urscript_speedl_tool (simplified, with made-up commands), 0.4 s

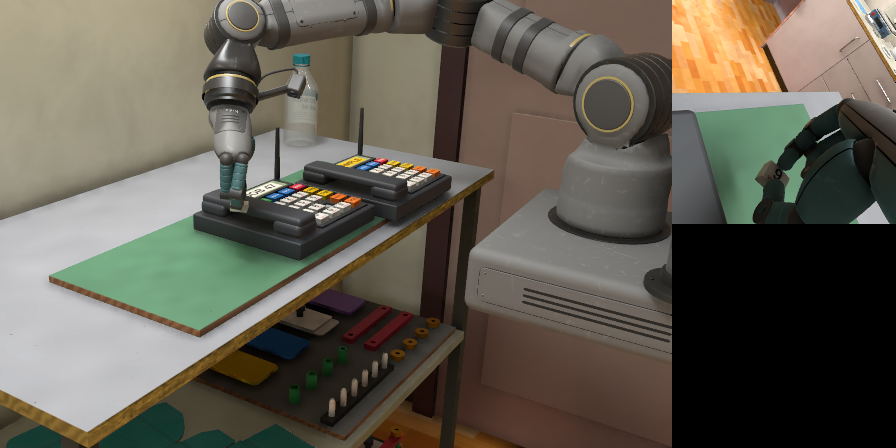R -103 313 861, 0 100 1, 1 1 -100, 5, tips 15 26 90, 15 49 92, 5 37 55. Base. Camera 1094, 1 36 93, 100 -4 0

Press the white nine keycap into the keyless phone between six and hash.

speedl(in_tool([-0.013, -0.064, -0.001, 0.00, -0.02, 1.33]), a=5)
rq_move(255)
set_thumb([0.000, 0.000, 0.000])
set_index([0.000, 0.000, 0.000])
set_middle([0.000, 0.000, -0.004])
set_base([0.000, 0.000, 0.000])
